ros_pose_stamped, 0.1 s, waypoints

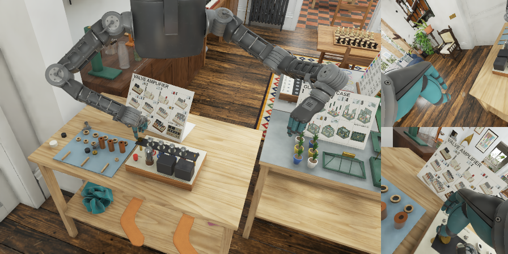R 192 -186 955, -1 -2 -100, -92 40 0, 42, tips 15 19 124, 23 75 126, 6 76 126, -10 41 66. L 652 370 1288, 2 -5 -100, -49 87 -5, 4, tips 15 -33 124, 16 -61 125, 7 -43 74, -10 -40 66. Base. Camera 1348 -143 1936, -76 15 -63, 17 98 3
right_pose: {position: {x: 0.1916, y: -0.1860, z: 0.9552}, orientation: {x: 0.549, y: -0.836, z: 0.007, w: 0.010}}
right_gripper: {position: 0.0416}
right_thumb: {thumb_x: 0.0150, thumb_y: 0.0190, thumb_z: 0.1243}
right_index: {index_x: 0.0232, index_y: 0.0754, index_z: 0.1257}
right_middle: {middle_x: 0.0062, middle_y: 0.0757, middle_z: 0.1256}
right_ring: {ring_x: -0.0100, ring_y: 0.0405, ring_z: 0.0660}
left_pose: {position: {x: 0.6515, y: 0.3699, z: 1.2884}, orientation: {x: -0.256, y: 0.966, z: -0.027, w: 0.002}}
left_gripper: {position: 0.0044}
left_thumb: {thumb_x: 0.0150, thumb_y: -0.0327, thumb_z: 0.1240}
left_index: {index_x: 0.0158, index_y: -0.0608, index_z: 0.1253}
left_middle: {middle_x: 0.0066, middle_y: -0.0433, middle_z: 0.0740}
left_ring: {ring_x: -0.0100, ring_y: -0.0401, ring_z: 0.0658}
base: {forward: 0.0000, left: 0.0000, turn_left: 0.000}

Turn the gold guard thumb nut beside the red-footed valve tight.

right_pose: {position: {x: 0.1948, y: -0.1865, z: 0.9619}, orientation: {x: 0.552, y: -0.834, z: 0.002, w: 0.001}}
right_gripper: {position: 0.0397}
right_thumb: {thumb_x: 0.0030, thumb_y: 0.0212, thumb_z: 0.1227}
right_index: {index_x: 0.0232, index_y: 0.0758, index_z: 0.1257}
right_middle: {middle_x: 0.0061, middle_y: 0.0759, middle_z: 0.1256}
right_ring: {ring_x: -0.0100, ring_y: 0.0407, ring_z: 0.0655}
left_pose: {position: {x: 0.6521, y: 0.3707, z: 1.2892}, orientation: {x: -0.256, y: 0.966, z: -0.026, w: 0.001}}
left_gripper: {position: 0.0056}
left_thumb: {thumb_x: 0.0151, thumb_y: -0.0331, thumb_z: 0.1241}
left_index: {index_x: 0.0152, index_y: -0.0600, index_z: 0.1254}
left_middle: {middle_x: 0.0066, middle_y: -0.0439, middle_z: 0.0730}
left_ring: {ring_x: -0.0100, ring_y: -0.0402, ring_z: 0.0658}
base: {forward: -0.0001, left: 0.0000, turn_left: 0.000}
